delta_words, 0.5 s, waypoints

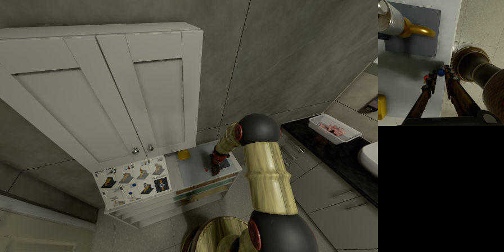R 189 907 430, -1 100 -1, 46 -1 -89, 21. Camera 962, 0 70 71, 100 0 0

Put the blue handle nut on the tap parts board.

R left 1 down 3 near 1 tipaway 0 close 21
